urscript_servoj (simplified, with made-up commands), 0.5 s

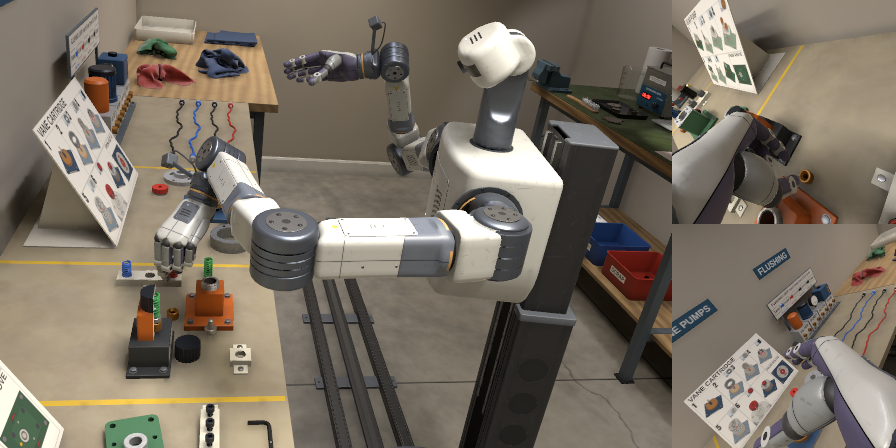R joints 16 64 43 141 -119 91 -73, 427 -377 368, 80 49 -35, 54 -84 5, 96, tips 15 -12 123, 21 106 124, 4 106 125, -13 107 122, -28 104 102. L joints 89 18 -87 85 57 -115 125, 608 113 95, 5 0 -100, -42 -91 -2, 9, tips 15 -29 125, 15 -64 126, 6 -43 74, -10 -40 66, -21 -39 59. Torso joints 636. Base. Camera 362 1142 724, -4 -90 -44, -99 -1 11
right: servoj([0.2743, 1.1089, 0.7424, 2.4620, -2.0758, 1.5926, -1.2731])
right: rq_move(0)
right: set_thumb([0.015, -0.012, 0.123])
right: set_index([0.021, 0.106, 0.124])
right: set_middle([0.004, 0.106, 0.125])
right: set_ring([-0.013, 0.107, 0.122])
right: set_little([-0.028, 0.104, 0.102])
left: servoj([1.5581, 0.3169, -1.5216, 1.4908, 0.9965, -2.0108, 2.1897])
left: rq_move(231)
left: set_thumb([0.015, -0.029, 0.125])
left: set_index([0.015, -0.064, 0.126])
left: set_middle([0.006, -0.043, 0.074])
left: set_ring([-0.010, -0.040, 0.066])
left: set_little([-0.021, -0.039, 0.059])
set_torso([0.636])
set_base([0.000, 0.000, 0.0000])

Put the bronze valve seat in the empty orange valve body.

right: servoj([0.2767, 1.1118, 0.7414, 2.4601, -2.0738, 1.5931, -1.2725])
left: servoj([1.6457, 0.3057, -1.6416, 1.4829, 1.1536, -2.0052, 2.2852])
left: rq_move(202)
left: set_thumb([0.015, -0.022, 0.125])
left: set_index([0.015, -0.071, 0.126])
left: set_little([-0.021, -0.039, 0.060])
set_torso([0.635])
